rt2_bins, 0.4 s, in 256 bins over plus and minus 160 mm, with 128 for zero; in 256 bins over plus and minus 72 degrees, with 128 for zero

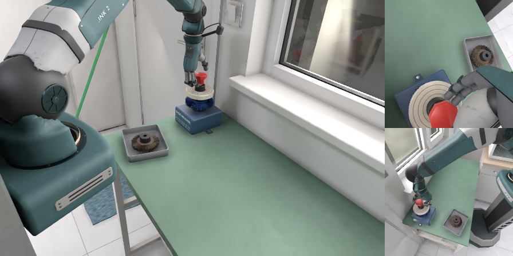R 697 106 211, 61 0 -80, -80 0 -61, 57, tips 15 11 124, 21 82 125, 4 83 125. Camera -122 -455 625, 68 49 -55, 60 -80 3

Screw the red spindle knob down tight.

0 129 128 128 128 128 129 121 128 133 128 128 123 128 128 123 127
